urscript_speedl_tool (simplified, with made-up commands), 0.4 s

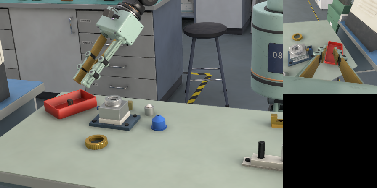R -211 502 1388, -59 68 -44, -64 -5 77, 32. Camera 608, -2 38 92, 100 6 0

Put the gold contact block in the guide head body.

speedl(in_tool([-0.077, -0.126, -0.090, 0.51, 0.09, -0.46]), a=5)
rq_move(208)
